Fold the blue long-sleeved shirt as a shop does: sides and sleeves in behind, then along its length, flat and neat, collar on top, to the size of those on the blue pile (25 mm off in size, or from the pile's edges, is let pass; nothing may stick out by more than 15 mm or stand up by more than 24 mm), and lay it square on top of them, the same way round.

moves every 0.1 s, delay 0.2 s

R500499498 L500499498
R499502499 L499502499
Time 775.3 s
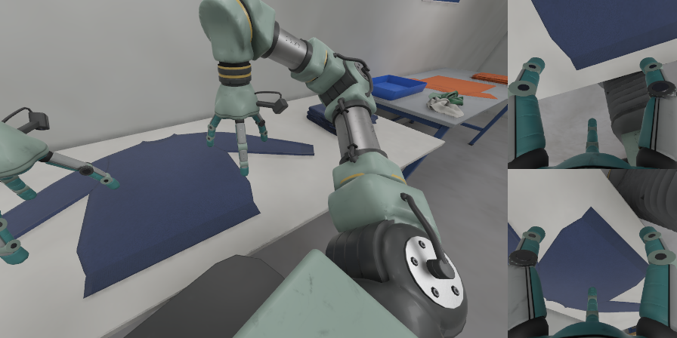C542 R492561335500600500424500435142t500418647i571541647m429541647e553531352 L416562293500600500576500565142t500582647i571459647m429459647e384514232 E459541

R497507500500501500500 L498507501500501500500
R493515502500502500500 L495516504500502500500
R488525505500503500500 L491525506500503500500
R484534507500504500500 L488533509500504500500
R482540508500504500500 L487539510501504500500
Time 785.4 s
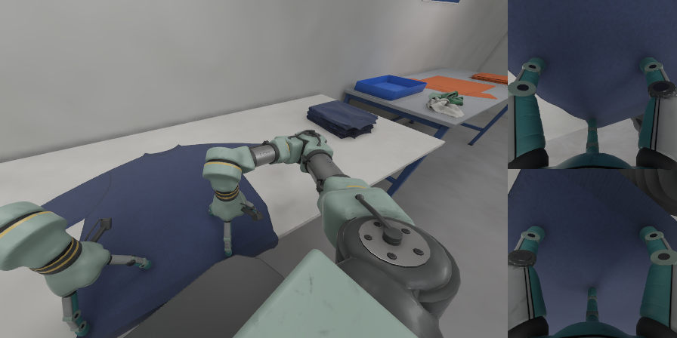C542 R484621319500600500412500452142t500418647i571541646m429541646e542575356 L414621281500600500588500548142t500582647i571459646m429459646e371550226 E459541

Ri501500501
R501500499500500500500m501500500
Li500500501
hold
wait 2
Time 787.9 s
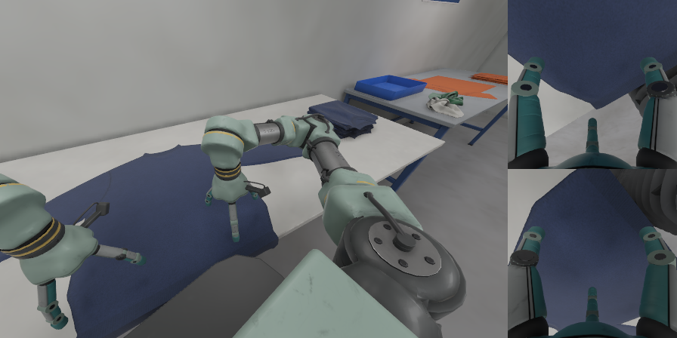C542 R486605322500600500424500434142t500418647i570541647m429541647e544563357 L416606281500600500596500529142t500582647i572459647m429459647e372540227 E459541

R514487517501487500500 L516488505500513500500
R515488518501487500500 L517489506500513500500
R517488520500488500500 L519490507500512500500
R518489522500488500500 L520490507500512500500
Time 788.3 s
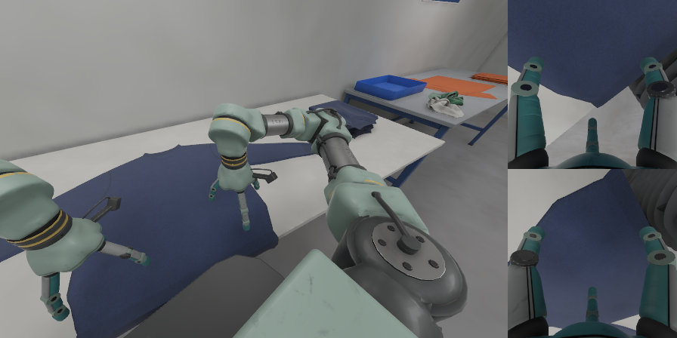C542 R490601327500600500435500424142t500418647i570541647m429541647e550558357 L421602283500600500599500514142t500582647i572459647m429459647e374536230 E459541

R519489524500487500500 L522490508500512500500
R520489526501487500500 L524491508500513500500
R522489528501487500500 L526491509500513499500
R524490530500487499500 L527492509500513499500
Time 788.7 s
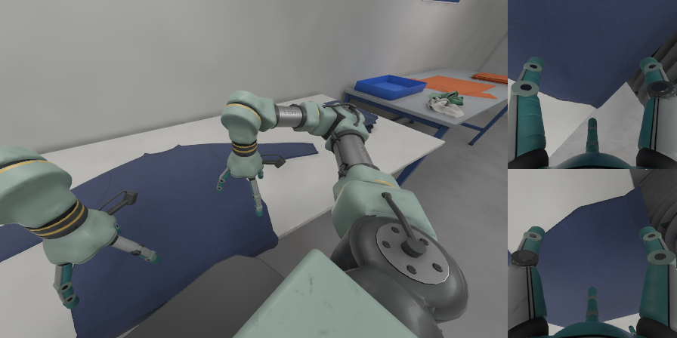C542 R496598335500600500446500416142t500418647i570541647m429541647e560555355 L427599286500600500600500500142t500582647i572459647m429459647e378534236 E459541

R525490531500487499500 L528492510500513499500
R526491533500487499500 L529492511500513500500
R527491535501487500500 L531492512500513500500
R528491537501487500500 L533493512501513500500
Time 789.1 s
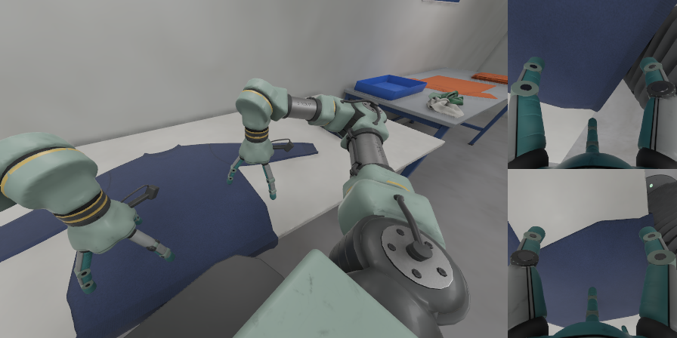C542 R504595345500600500460500409142t500418647i570541647m429541647e570552352 L436597289500600499599500485142t500582647i572459647m429459647e382531243 E459541

R530492538501487500500 L535493512501513500500
R531492540501487500500 L536494513501512500500
R532493541500488500500 L537494514500512500500
R533493543500488500500 L538495514500513499500
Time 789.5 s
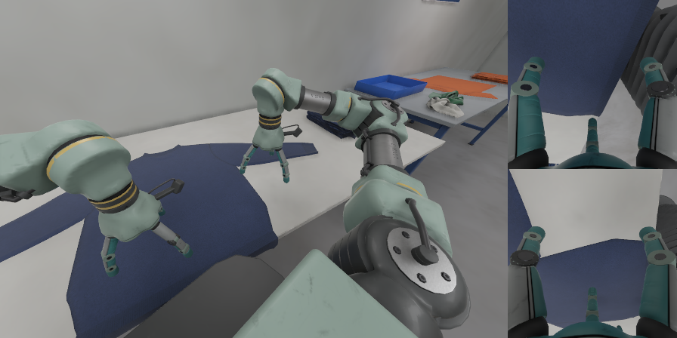C542 R513592357500600500474500404142t500418647i570541647m429541647e579550347 L447595294500600500596500471142t500582647i572459647m429459647e389529251 E459541

R535494545501487500500 L540495515500513499500
R536494546501487499500 L541496515500513499500
R537495547501487499500 L542496515500512500500
R537495547501488499500 L542496515500512500500
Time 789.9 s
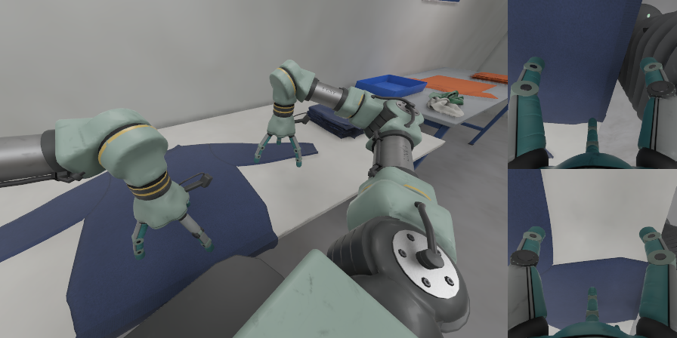C542 R524591372500600500487500401142t500418647i570541647m429541647e585549344 L460593299500600499590499457142t500582647i572459647m429459647e399528260 E459541

R536496546501488500500 L541497515501511500500
R535496544501489500500 L539497515501511500500
R532497540501490500500 L536498513501510500500
R529497537501491499500 L533498512500509499500
